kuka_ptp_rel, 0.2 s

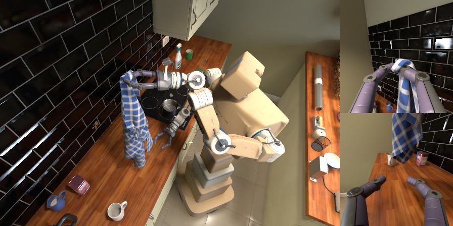R joints 4 30 -47 105 12 -8 114, 450 -101 1065, 82 55 -14, 56 -83 0, 44, tips 0 -31 146, 0 30 147. L joints 106 -12 -30 63 -12 -70 134, 578 1 1745, 97 -21 12, -21 -98 0, 0, tips 0 6 147, 0 -9 148. Torso joints 690. Camera 625 515 2165, -24 -60 -77, -94 34 3

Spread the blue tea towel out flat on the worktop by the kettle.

; hold
